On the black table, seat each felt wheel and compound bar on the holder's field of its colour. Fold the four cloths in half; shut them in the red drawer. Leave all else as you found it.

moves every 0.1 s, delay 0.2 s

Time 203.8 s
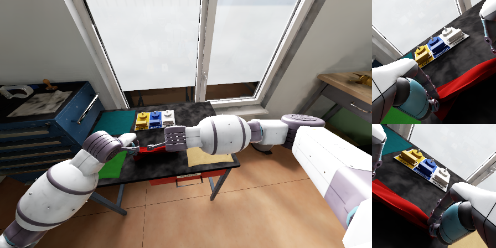C545 R481639347500600500486500599000t521555651i531568654m506568652e601582326 L432638340500600500514500401000t522445651i529428655m506430652e369622227 E490545

R502511485e500505497 L502511485
R502509485 L502510485
R502508487 L502508487
R502507489499500499500 L502507489
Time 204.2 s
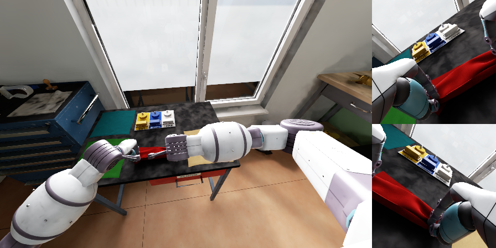C545 R482643341500600500486500599000t521555651i531568654m506568652e602585324 L433643334500600500514500401000t522445651i529428655m506430652e368622220 E490545

R501505493 L501504493
R500503495 L500503496
hold
L500501499
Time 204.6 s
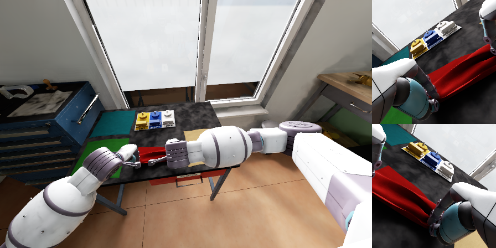C545 R483646337500600500486500599000t521555651i531568654m506568652e602587324 L433645329500600500514500401000t522445651i529428655m506430652e367622216 E490545

hold
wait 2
R500498501 L500498501
R500495502 L499495502
R500491504 L499491504
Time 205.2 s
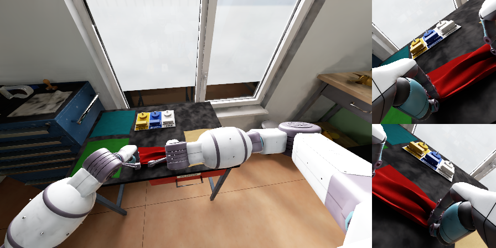C545 R483646336501600500485500599000t521555651i531568654m506568652e602587323 L433646329500600500514500401000t522445651i529428655m506430652e367622215 E490545

R500486505 L499487505
R499480507e500488506 L500481507
R499476509e499485508 L499476509
R498475511e499485508 L499474511
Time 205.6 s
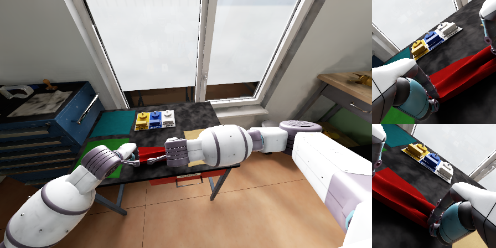C545 R483643337501600500485500599000t521555651i531568654m506568652e602586324 L433642330500600500514500401000t522445651i529428655m506430652e367622218 E490545

R498477512e499487507 L498476512
R498476515 L498477515
R498478517500500500500 L498479517
R497480520 L497480520500500501500
